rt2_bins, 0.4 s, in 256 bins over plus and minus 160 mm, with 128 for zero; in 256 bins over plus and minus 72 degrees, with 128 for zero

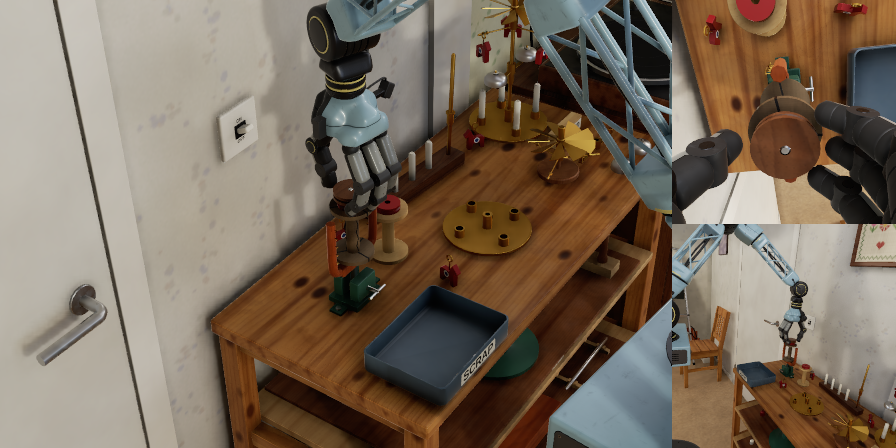R 701 1 223, 0 0 -100, -100 5 0, 68, tips 0 -47 176, 30 33 178, 0 45 178, -30 33 178. Camera -301 1046 1223, 57 -57 -59, -73 -68 -4

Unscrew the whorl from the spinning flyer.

0 128 128 128 128 128 128 193 128 140 128 128 116 129 128 114 128 128 117 129
